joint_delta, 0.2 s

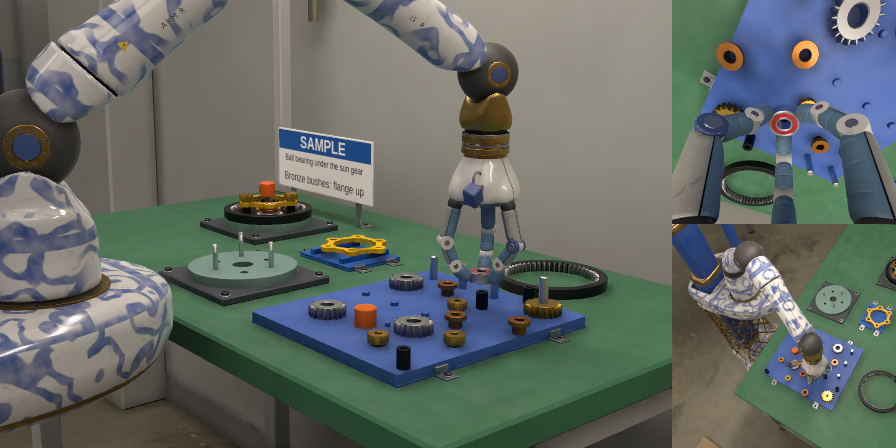R joints 24 43 -2 82 2 55 -119, 554 -228 898, 1 0 -100, -4 100 0, 26, tips 0 -21 146, 18 11 146, -18 10 146. Torso joints 526. Base. Camera -350 -1003 1223, 63 74 -22, 76 -65 0

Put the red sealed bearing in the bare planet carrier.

R448438485573510492537485t500515493i481489489m519489489 B500500500
